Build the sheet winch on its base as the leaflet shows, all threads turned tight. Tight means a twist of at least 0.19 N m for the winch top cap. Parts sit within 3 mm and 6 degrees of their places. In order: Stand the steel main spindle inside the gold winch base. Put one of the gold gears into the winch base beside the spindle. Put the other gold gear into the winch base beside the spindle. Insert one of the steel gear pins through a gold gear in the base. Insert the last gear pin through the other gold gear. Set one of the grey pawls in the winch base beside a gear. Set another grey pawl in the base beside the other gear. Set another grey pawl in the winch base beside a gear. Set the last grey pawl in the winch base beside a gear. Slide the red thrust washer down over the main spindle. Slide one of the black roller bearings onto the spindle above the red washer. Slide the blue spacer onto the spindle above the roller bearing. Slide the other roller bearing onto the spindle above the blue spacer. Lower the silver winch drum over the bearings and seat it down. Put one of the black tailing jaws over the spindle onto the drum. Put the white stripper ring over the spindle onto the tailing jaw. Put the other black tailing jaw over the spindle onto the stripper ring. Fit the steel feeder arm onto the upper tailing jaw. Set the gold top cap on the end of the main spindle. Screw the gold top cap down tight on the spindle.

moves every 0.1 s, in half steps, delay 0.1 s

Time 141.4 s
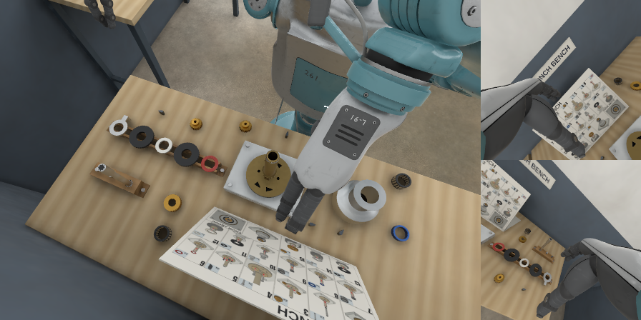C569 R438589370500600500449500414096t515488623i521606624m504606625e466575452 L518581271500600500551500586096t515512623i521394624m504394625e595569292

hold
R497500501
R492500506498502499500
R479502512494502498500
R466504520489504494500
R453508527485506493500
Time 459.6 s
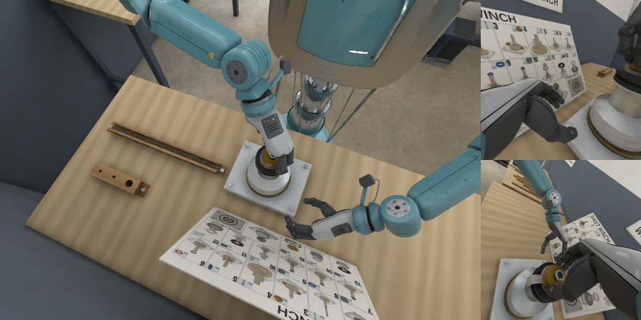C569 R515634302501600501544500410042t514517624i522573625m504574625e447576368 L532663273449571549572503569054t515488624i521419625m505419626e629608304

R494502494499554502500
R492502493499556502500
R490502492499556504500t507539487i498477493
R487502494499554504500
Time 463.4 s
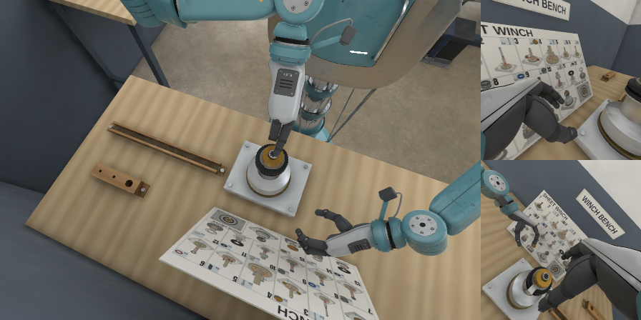C569 R517613308502600499474500404064t515494625i516600626m506545588e454574358 L537656265449571549572503569054t515488624i521419625m505419626e631604302

Rm500500496
hold
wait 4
R499504502500492500500t500505501i500498501
R501508503500482500500t500511501i500492501
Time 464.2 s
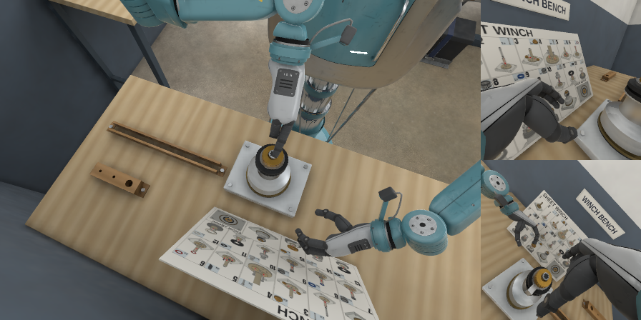C569 R517613308502600499474500404071t515488623i515604624m506544575e454574358 L537656265449571549572503569054t515488624i521419625m505419626e631604302

R501514503500470500500t500515501i500488501
R501518504500460500500t500513500i500488500
R503524505500450500500t500512500i500489500
R504526506500442500500t500512500i500488500
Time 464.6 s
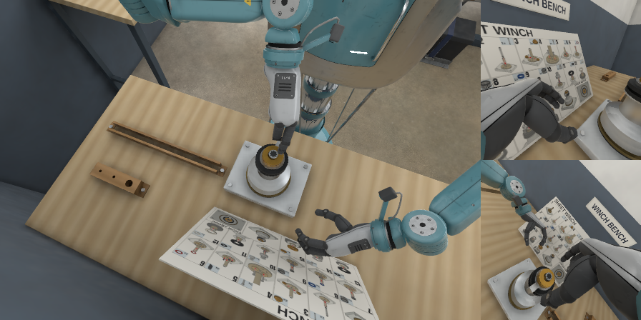C569 R517615308502600500493500400050t516503624i515592625m506544575e451575362 L537656265449571550572503569054t515488624i521419625m505419626e631604302

R504528506500438500500t500514500i500488500
R503528505500438500500t500512500i500488500e480494529
R503530505500436500500t500510500i500488500
R503528505499436502500t500508500i500489500
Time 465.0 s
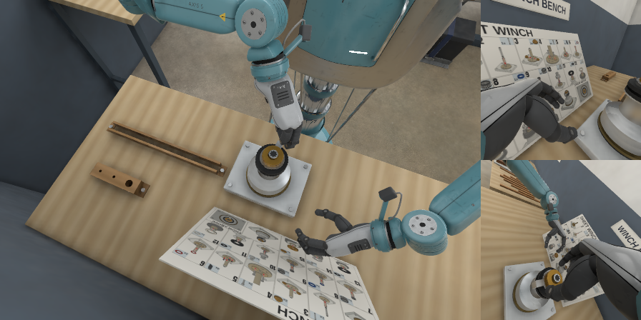C569 R518621309501600501536500407028t515518625i515578625m506544575e445576369 L536656265449571550572503569054t515488624i521419625m505419626e631604302

R504528508499438502500t500503500i500494500
R504528506500440500500t500503500i500496500
R503526505500448500500t500501499i500497499
R503520503500456500500t500508498i501491498m500500498
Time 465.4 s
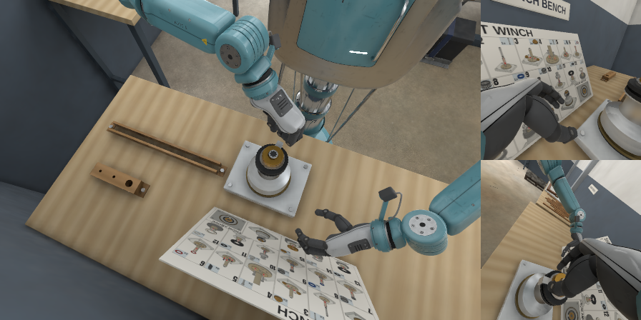C569 R519627311500600501573501432017t515524625i515568626m506544575e444575371 L537656265449571549572503569054t515488624i521419625m505419626e631604302

R503514505500468500500t500502500i500498500m500500499
R501508503500478500500t500507499i500493499m500500498
Rt500498501i499504501m500500501
R500502500
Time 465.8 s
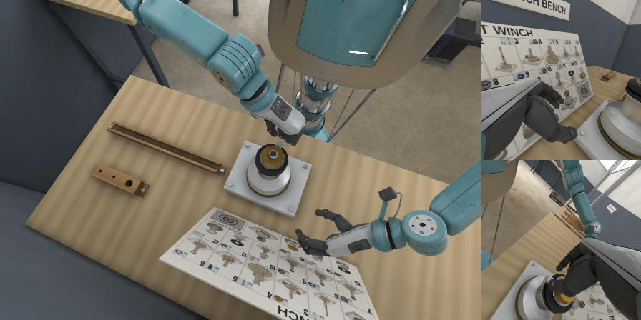C569 R519631311500600501588500452010t515529624i516563625m506543573e445576370 L537656265449571549572503569054t515488624i521419625m505419626e631604302

hold
hold
R500514500
R500526500
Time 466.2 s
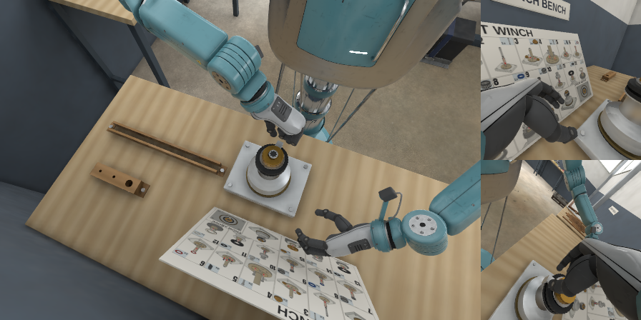C569 R519631311500600501588500453013t515527624i515566625m506544574e445576370 L537656265449571549572503569054t515488624i521419625m505419626e631604302

R500534500
R500532500500498500500
R497522501500494500500
R495510503498488499500
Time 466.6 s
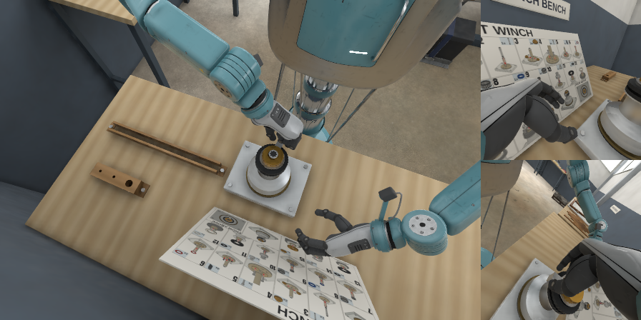C569 R519637312500600501589501454013t515527624i515566625m506544574e446580370 L537656265449571549572503569054t515488624i521419625m505419626e631604302

R492502504498482499500e501494498
R491500503500478500500
R493500502500480500500
R495500503500484500500
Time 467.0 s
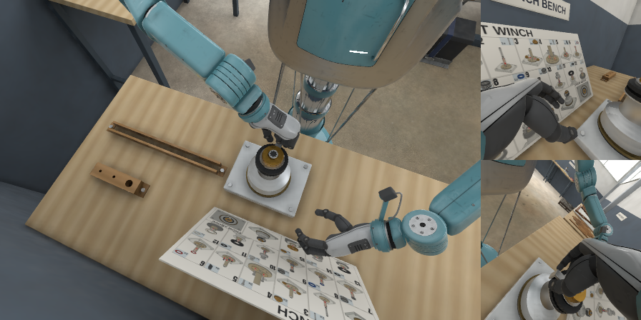C569 R518638312500600500593500464013t515527624i515566625m506544574e446579370 L536656265449571549572503569054t515488624i521419625m505419626e631604302

R497500501
hold
hold
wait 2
R503486499t500495500i500505500
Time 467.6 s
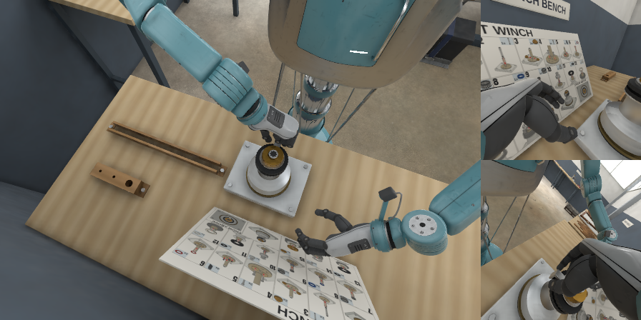C569 R517638312500600500596500471013t515527624i515566625m506544574e447580369 L536656265449571550572503569054t515488624i521419625m505419626e631604302

R504468499t500489500i500511500
R507444504t500485500i500516500
R506428513t500486500i500514500
R509424524
